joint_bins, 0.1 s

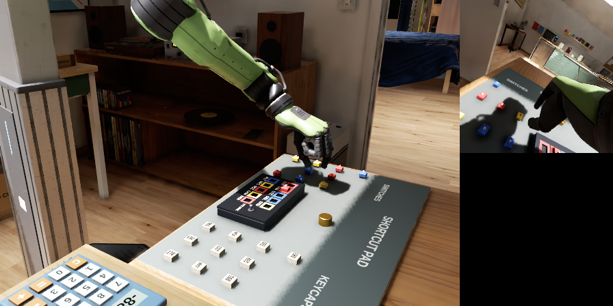R joints -33 58 92 -60 114, 284 -606 78, 11 -17 -98, 19 -96 19, 12, tips 15 28 124, 15 66 125, 7 44 74, -10 40 66. Torso joints 757. Base. Camera -451 -1083 445, 65 66 -37, 72 -70 0

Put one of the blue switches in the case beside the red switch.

147 121 115 129 110 33 128 128 128 128 128 128 128 128 128 128 128 128 128 128 128 128
